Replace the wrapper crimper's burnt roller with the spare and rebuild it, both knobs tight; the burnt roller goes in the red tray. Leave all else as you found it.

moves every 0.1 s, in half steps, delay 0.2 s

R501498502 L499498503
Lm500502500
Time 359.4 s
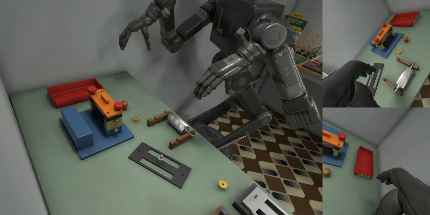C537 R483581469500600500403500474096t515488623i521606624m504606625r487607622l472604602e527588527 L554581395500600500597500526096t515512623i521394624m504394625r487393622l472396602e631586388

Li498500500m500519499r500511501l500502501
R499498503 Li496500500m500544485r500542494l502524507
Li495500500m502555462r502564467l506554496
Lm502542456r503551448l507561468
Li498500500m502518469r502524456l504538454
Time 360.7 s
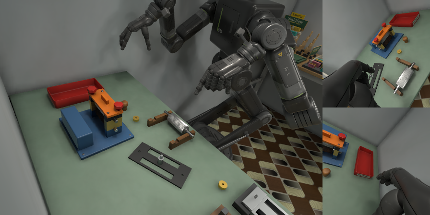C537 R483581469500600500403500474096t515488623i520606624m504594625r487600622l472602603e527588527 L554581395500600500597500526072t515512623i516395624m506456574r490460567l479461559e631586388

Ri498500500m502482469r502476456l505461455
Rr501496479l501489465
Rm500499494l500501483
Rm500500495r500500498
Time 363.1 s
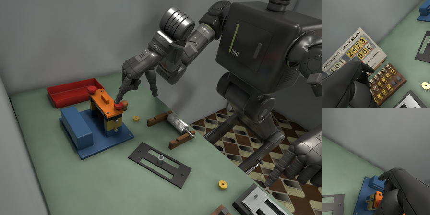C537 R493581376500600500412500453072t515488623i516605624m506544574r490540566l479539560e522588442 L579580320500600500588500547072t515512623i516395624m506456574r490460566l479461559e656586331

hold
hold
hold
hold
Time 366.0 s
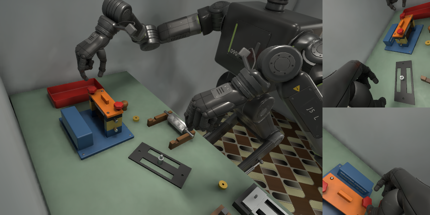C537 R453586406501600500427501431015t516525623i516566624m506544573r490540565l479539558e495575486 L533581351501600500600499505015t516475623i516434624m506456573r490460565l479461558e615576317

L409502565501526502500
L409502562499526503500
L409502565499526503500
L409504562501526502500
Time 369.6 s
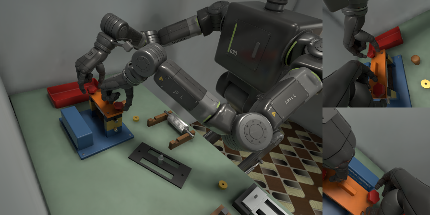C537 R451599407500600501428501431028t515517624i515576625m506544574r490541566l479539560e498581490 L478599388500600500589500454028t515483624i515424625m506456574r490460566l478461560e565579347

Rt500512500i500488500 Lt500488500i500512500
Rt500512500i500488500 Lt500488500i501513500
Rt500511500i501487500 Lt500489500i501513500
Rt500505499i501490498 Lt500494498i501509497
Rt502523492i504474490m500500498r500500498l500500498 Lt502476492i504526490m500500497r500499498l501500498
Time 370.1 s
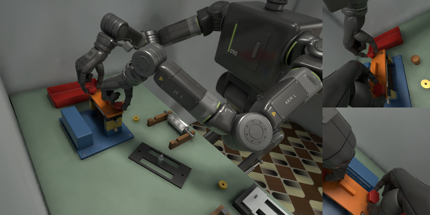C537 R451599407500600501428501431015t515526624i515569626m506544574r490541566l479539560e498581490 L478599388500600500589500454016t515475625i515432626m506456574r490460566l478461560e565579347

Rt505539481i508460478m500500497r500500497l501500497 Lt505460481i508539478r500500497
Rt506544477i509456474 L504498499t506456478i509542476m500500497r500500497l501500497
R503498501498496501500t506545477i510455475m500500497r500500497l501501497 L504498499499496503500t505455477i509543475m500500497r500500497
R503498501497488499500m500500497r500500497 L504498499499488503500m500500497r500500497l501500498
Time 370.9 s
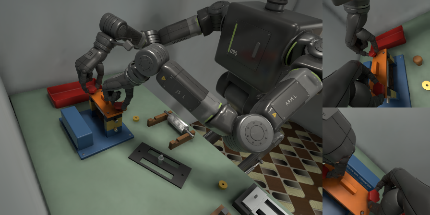C537 R451599407500600500433500426012t516529624i515567625m506544569r490541561l479540555e498581491 L478599388499600500592501460012t514472624i515433625m507456569r490460561l479461556e566580347

R500498500498480501500 L502498503500480500500
R500498500498480501500m500500497r500501498l500501498 L501498502500482500500t511458478m500500497l500499498
R500498500500480500500 L501498502500482500500
R502498499500480500500t498541479m500501498r499501499 L503496501500480500500t514458478m500499498r499499499l500499498
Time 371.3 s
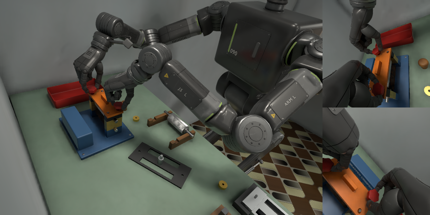C537 R451599408500600500444500417012t520529624i515567625m506544565r490541558l479541553e498580492 L478599389499600500596501473012t510471623i516433625m507456565r490459558l479460553e566581348

R503498498500478500500 L503496501500478500500
R503498498500478500500t495541479i510453473r499501499l500501499 L501496502500478500500
R503498498500478500500 L503496501500480500500t517458478i508545475r500498499
R503498498500478500500 L502496499500480500500
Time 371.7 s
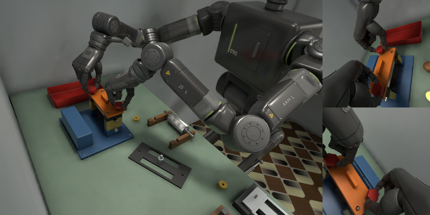C537 R451599408500600500456500410011t524530623i515567625m506545563r490542557l478541551e497579492 L478599389499600500599501486012t507471623i517434625m507455563r490459557l478459551e565582349

R503498498500474500500t493541479 L502496499500474500500t520458478
R503498498500466500500 L502496499500466500500
R503498498500452500500t492541479i510452472r500501500 L502498499500452500500
R505498497500434500500 L501498497499434498500t520457477i508544475
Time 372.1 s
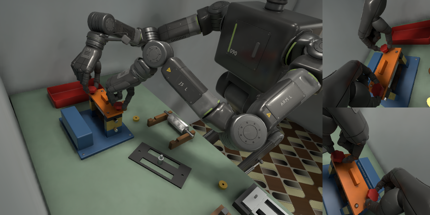C537 R450599408500600500470500405011t524530623i515567625m506545563r490542556l478542551e497578491 L478599389499600501600501501011t506471623i517434625m507455563r490457556l478458551e565583351

R505498497500428500500 L501498497499428498500
R502498496500434500500 L498498501500434500500t512457477i510545476e472492544
R501498497500440500500 L498498504500440500500t506458478e471482535
R501498497500442500500 L498498504500442500500e469468526
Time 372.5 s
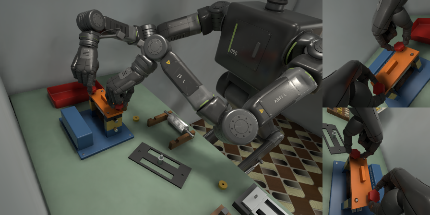C537 R451599407500600500510500401012t512529624i515568625m506545563r490543556l478542551e495573486 L478599388500600500591500541012t520471624i515433625m507455563r490457556l478458551e561583357

R501498497500452500500 L497498502500454500500e474468518
Rt509541479i508453473 L497498502498476501500t503458478
hold
Rt511541480
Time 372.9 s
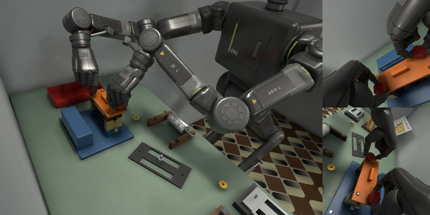C537 R452599407501600500548499412012t508530623i516567625m506545563r490543556l478542551e493566476 L479599388500600500569500573012t522471624i515433625m507455563r490457556l478458551e556579362

hold
Rt509532487i505463483 L496498501501502502500t502468486i507536484
R501498497501508502500t502512497i501486497 L496498501501510502500t500488497i502513497
R501498497501522502500t499500500i500501500 L497498502501524502500t500501500i500499500
R499498498500554500500t500500499i500503500 L498498501500552500500i500498500
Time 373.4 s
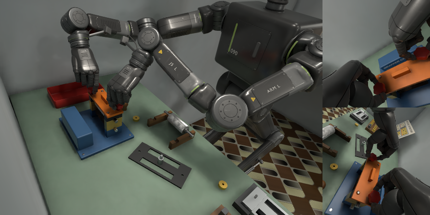C537 R452599407501600500550499414012t508529623i517567625m506545563r490543556l478542551e493565475 L478599388499600499566501575012t521472624i515433625m507455563r490457556l478458551e555578363

R498498501500582500500t500500499i500503500 L499498503500580500500t501500500i500497500
R501498502500596500500t500499499i500503500 L502498499500594500500t501500499i500497500e537498431
R504496499500596500500t501494500i499506500m500500502r500499501l500499501 L505498497500598500500t500505499i500494500m500500502r500501501l500501501
R504498499500596500500t504493501i499507500m500499505r500500503l501497503 L505498497500600500500t496507500i500496500m500501506r500501502
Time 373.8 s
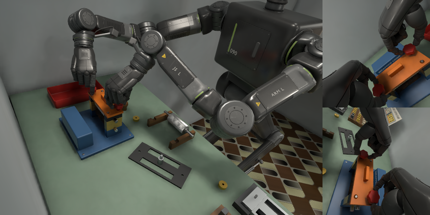C537 R451599407500600500519500402015t507527623i517569625m506545563r490543556l478542551e494572483 L477599389499600500587501549017t521475624i515431625m507455563r490457556l478458551e559579356

R504498499500598500500t506495501i499504500m500498507r500499505l501498505 L503498498500600500500t494506500i500498500m500502507r500502506l501502505
R502498499500600500500t505498501i499499500m500499507r500499503l500499503 L503498498501600502500t495502501m500501507r500501504l501501504
R502498499500598500500t504500501m500500506r500497504l500501504 L502496499501598502500t497499500m500500506r500503504
R503498498500598500500r500499504l501499504 L501496497501600502500r500501505l500500502
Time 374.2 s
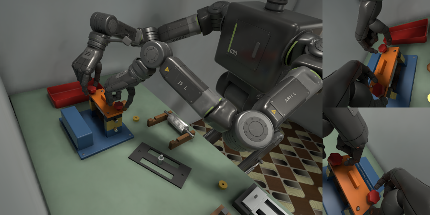C537 R451599407500600500453500412024t511521624i516576626m506544568r490543559l478540554e497579492 L478599389500600499599500483024t518481624i515426625m507456568r490458558l478460553e565577345

R502496499500592500500i500499500r500499505l501499504 L502496499503594501500
R502496499501560502500m500500501r500500502 L502496499503560501500t500499500l500500502
Rm500500501r500500502 L503496501l500500502
Lr500500501
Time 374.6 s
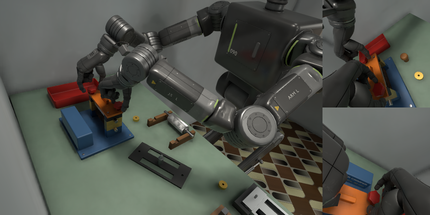C537 R451599407500600499408500461023t514520624i515574626m506544573r490540564l479539558e499582486 L478599388500600499566500424024t515480624i515426625m507457573r490460564l478460556e562572345

R504498502 Ll500500502
Ll501500501
hold
hold
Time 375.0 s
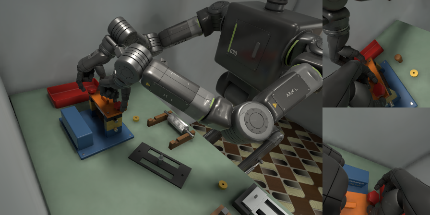C537 R451599407500600500404500471023t515521624i515574626m506543574r490540566l479539559e499582483 L478599389499600500557500418023t515479624i515426625m507456574r490460566l478461559e561571346

R503500501 L502500499
hold
hold
hold
R502498499500490500500t501503500i500497500 L502498499500490500500t500498500i500503500
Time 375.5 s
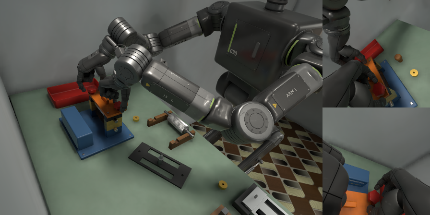C537 R451599407500600500404500471023t515521624i515574626m506543574r490540566l479539559e499582483 L478599388499600500558500418023t515479624i515426625m507456574r490460566l479460559e561571346

R502498499500474500500t501509500i500491500 L502498499500474500500t500493500i500508500
R501498502500440500500t500512500i500488500 L503498501500440500500t500489500i501512500
R503496501500410500500t500512500i501488500 L504498502500410500500t500489500i501512500
R501496502500396500500t500506498i501494498r500500499 L504498502501396502500t501499500i501504499
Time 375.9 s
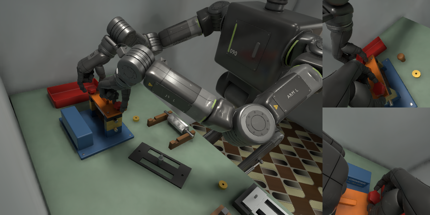C537 R451600407500600500409500459016t515525625i515569626m506543574r490540566l479539559e499582485 L478600388500600500568500427017t515476624i515431626m507456574r490460566l479460559e562572345

R501498502499392498500t500513495i502486494m500500497r500500497l500500498 L501498502501392502500t503492497i502512496m500500499r500500498l500500499
R501498502499388498500t500520492i503478491l501500497 L501500502500388500500t504483494i503519493m500500497r500500497l500500497
R500496500497386499500i503479493m500500497r500500497 L501498502500386500500t504479493i503521492
R500494500497386499500t500521494i504478494m500500497r500500497l501501497 L501496502500386500500t504478493i503521493m500500497r500500497
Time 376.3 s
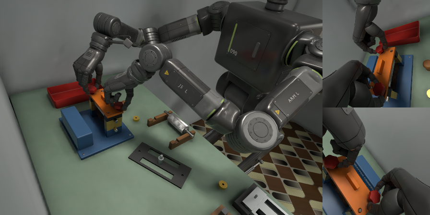C537 R451600407501600501460501409014t516527624i515568625m506544573r490540564l479539558e497578492 L478600388499600500600501490015t514475624i516433626m507456573r490460565l479460559e565576344

R500494500497386499500m500500497 L502496503500386500500m500500497r500500497l501499498
R502494499497402499500i503478493m500500497r500500497l500500498 L502496503500402500500t505478494i503519494m500500497l501499498e455488572
R502496499498420501500m500500497r500501497l500500498 L502496503500422500500m500500497r500500497l501499498e460470552
R502496499500434500500 L501496502500436500500m500500497l500500498e463456535
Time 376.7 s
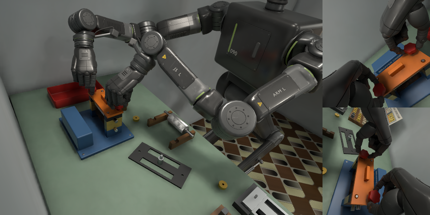C537 R451600407500600500536500407013t516527624i516567626m506544569r490540561l479540555e494570482 L478600388499600501577500564014t513474624i516434625m507456569r490460562l479460555e558578356

R502496499501442502500m500500497r500501497l500501498 L499496503499444498500m500500497r500499497l500500498e468454532
R503494501500464500500 L499496503499464498500
R503494501500484500500 L499496503500484500500t507478493m500499497r500499498l500499498
Rt498520494m500501498r500501499l500501499
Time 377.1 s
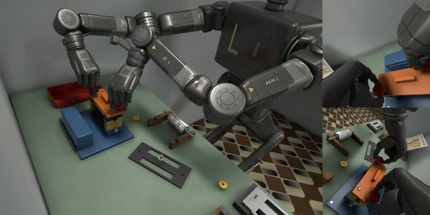C537 R451600407500600500572500431013t517527624i515567625m506544565r490541558l479540553e493557465 L478599388499600500543500590014t512474624i516434625m507456565r490460558l479459553e552571364

Lt508478494r499499499
hold
R503496501501506502500t499510497i502489497 L498496501500506500500t504489497i500510497e497488492
R503496501501514502500t501500500i500499500m500499501r500499500 L498496501500514500500t499500500i500501500r501501500e498482480
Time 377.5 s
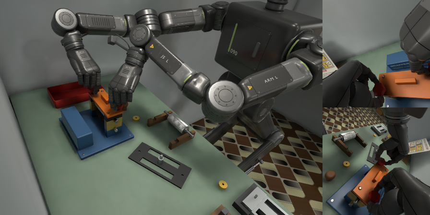C537 R451600407501600499575499434014t517527624i515567626m506545563r490542557l478541551e494554462 L478600388499600500539501592014t513474624i516434625m507455563r490459557l478458551e551570366

R502496499500532500500t500499500i500501500 L498496501500536500500t499501500i500499500e507470454
R502496499500556500500t501499500i500501500 L500496500501564497500t500501500i501498500e520472430
R503496501500572500500t500498500i500502500 L503498501501586497500t501501500i501498500
R504498502500586500500t500498500i500502500 L504498499499602498500t500502500i500497500e545494418
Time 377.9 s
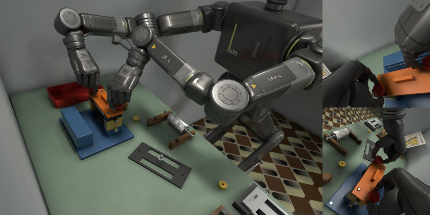C537 R451599407500600500563500423016t517525625i515569626m506544564r490541557l478541551e493559468 L477599388498600500555501584018t512477624i516433626m507455563r491459557l478458551e551567361

R506498501500594500500t499495500i500504500m500500504r500499502l500500502 L506498498500612500500t499503499i500496500
R506498501499596498500t499496500m500500506r500499506l500499503 L505496497500616500500
R504498499497596499500i500502500m500500506r500500505l500499503 L504500499502616499500t501501500m500501503r500500502l500501501
R503496498498592501500t499499500m500500506r500500503l501498505 L502496499500610500500m500501507r499501504l501503503
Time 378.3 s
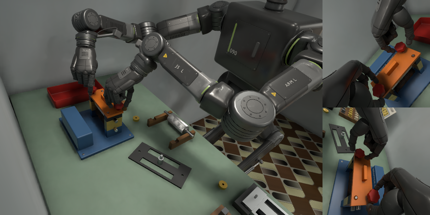C537 R451599407500600501508501400021t517522624i515573626m506543566r490540558l478541552e494571485 L478599388500600499596501528022t512479624i516429625m507455563r491460557l479458551e559565345

R503498498500586500500t499500500i500499500r500500502 L501496497501602502500t502500501i499499500m500502507r499500507l500502505
R502498499499584498500r500500502l501499504 L501496497503598501500m499500506
R502498499499584498500m500500502 L501496497503598501500m499500505l500500502
R503496498500572500500r500500502 L501496502501586502500t501499500r500500502l500500502
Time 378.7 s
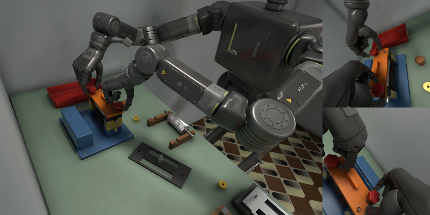C537 R451599407500600500447500415023t516520624i515574626m507543573r490540563l479539558e497577493 L478600388500600499589500455023t514480624i516428625m507457570r490460562l479461555e565564337

R503498501501544502500r500500502l500500501 L501494502501552502500r500500502
R503498501
R503498501 L503496501l501500502
hold
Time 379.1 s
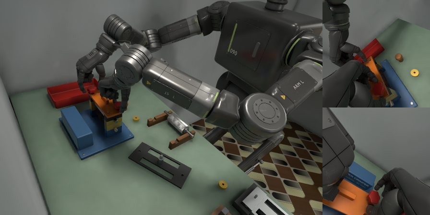C537 R451599407500600499417499444023t515520624i515573626m507543574r491540565l479539559e498580490 L478599388499600500558500419023t515479624i515427625m506457574r490460565l478461558e562563341

Rt499501500i500497500 Li500501500
R502498499500492500500t499507500i500491500 L502500499500492500500t501493500i500507500
R503498501500480500500t500512500i501486500 L502500499500480500500t500488500i500512500
R501498502500458500500t500512500i500492500 L503498501500454500500t500488500i500512500e517514486
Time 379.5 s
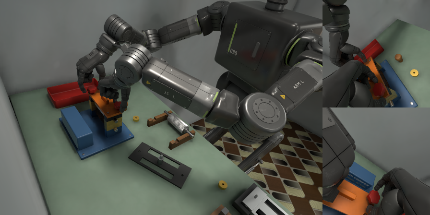C537 R451599407500600500418500443022t515521624i515572626m507543574r490540566l479539560e498580490 L478599388499600500558500419022t515479624i515427625m506457574r490460566l479461559e562563341

R503498501500434500500t501502499i501494498 L503498501500426500500t500499499i500502499
R503498501500420500500t500509496i502486495m500500498r500500499l500500498 L503498501501408502500t502491497i501510496m500500499r500500499l500500499
R501498502500416500500t501517494i504478492m500500497r500500497 L502498499501400502500t504483494i503518493m500500497r500500497l500500497
R503496501499416498500t500521494i504475492l501500497 L503498501503400501500t504479494i503521493
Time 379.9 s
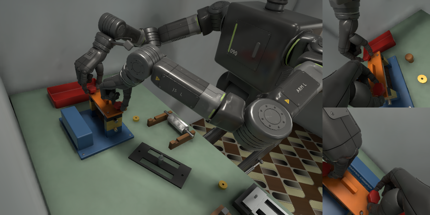C537 R451599407500600500442500418015t516525625i514568626m507543574r490540566l479539560e497578493 L478599388500600499585500447015t513474625i515432626m506457574r490460566l479461559e564565338

R503496501499410498500m500500497r500500497l501501497 L503496501500394500500m500500497r500500497
R503496501500406500500t500520494i504477492m500500497r500500497 L501496502500388500500m500500497r500500497l501499498
R503496501498402501500m500500497l500500498 L501496502500384500500t504479494m500500497l501499498
R503496501498406501500m500500497r499500497l500500498 L501496502501388502500m500500497r500500497l501499498
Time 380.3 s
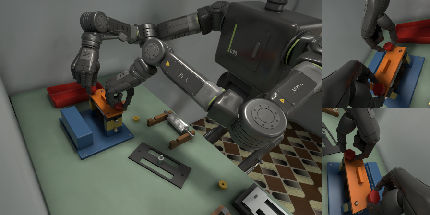C537 R451599407500600500500500400014t516526624i515566626m507543571r491540562l479539556e495574490 L478600388500600500599500516013t514474624i515434625m506457570r490460562l479461556e563566340

R501496502500418500500 L501496502500404500500m500500497r500500497l500500498
R501496502501432502500i504477492m500500497r500501497l500501498 L501496502500420500500e459482564
R501496502501442502500 L501496502499430498500m500500497r500499497l500500498e463464552
R503496501500460500500m500500497r500501498l500501498 L501496502499452498500
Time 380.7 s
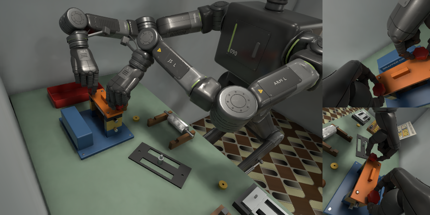C537 R451599407501600500558499418014t516526624i515566626m507543567r490540559l479540554e492564475 L478600388499600501563500578014t513474624i515434625m506457566r490460559l479460553e554568355

hold
Lm500499499r500499499l500499499
R502496503501500502500m500501498r500501499l500501499 L500496500500500500500
hold
